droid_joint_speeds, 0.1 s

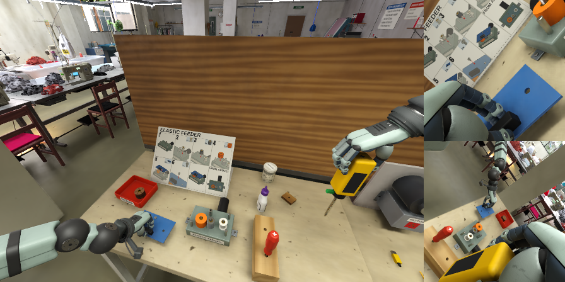R joints 158 33 13 78 -17 -84 -75, 471 -251 405, 0 0 -100, -4 100 0, 35, tips 15 10 105, 20 57 105, 5 58 105, -9 58 102. L joints 116 85 40 132 29 35 -70, 422 301 60, 11 -2 -99, -99 11 -11, 9, tips 12 -27 104, 20 -47 106, 5 -49 105, -8 -35 48. Torso joints 783. Base. Camera 141 16 674, 81 14 -56, 17 -99 0

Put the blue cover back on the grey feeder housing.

[0.00, 0.00, 0.00, 0.00, 0.00, 0.00, 0.00, 0.75, 0.000, 0.000, 0.000, 0.000, 0.000, 0.000, 0.000, 0.000, 0.000, 0.000, 0.000, 0.000, 0.25, -0.85, 0.21, 0.27, 0.71, 0.20, 1.41, 1.00, 0.000, 0.000, 0.000, 0.000, 0.000, 0.000, 0.000, 0.000, 0.000, 0.000, 0.000, 0.000, 0.000, 0.000, 0.000, 0.00]
